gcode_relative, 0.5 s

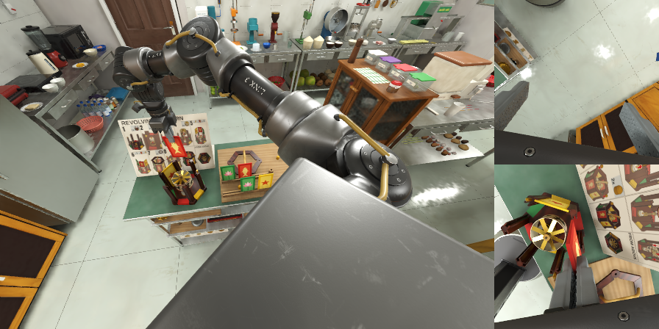R 665 -241 286, -1 0 -100, 67 -74 -1, 3. L 484 411 497, 0 0 -100, 0 100 0, 110. Base. Head -49 51. Camera 101 -56 746, 41 -48 -78, -76 -65 0

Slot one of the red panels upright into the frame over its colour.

T1 G91 G1 X0.6 Y0.0 Z-17.3 A0.1 B-0.5 C-0.2 S0.1
